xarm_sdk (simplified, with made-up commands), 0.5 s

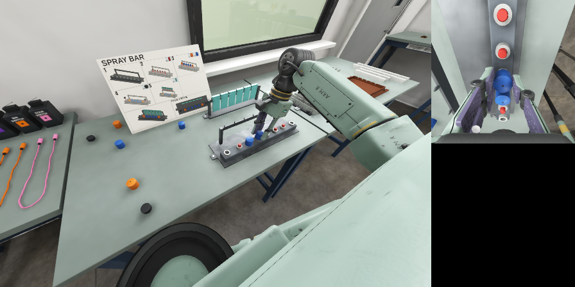R 485 -393 70, 1 20 -98, -100 2 0, 28. Base. Camera 224 -40 454, 58 -33 -74, -50 -87 0
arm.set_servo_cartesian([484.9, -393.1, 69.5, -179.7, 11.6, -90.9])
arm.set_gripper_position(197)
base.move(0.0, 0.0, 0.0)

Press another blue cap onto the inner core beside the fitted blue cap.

arm.set_servo_cartesian([485.5, -388.7, 55.9, -180.1, 0.0, -91.0])
arm.set_gripper_position(107)
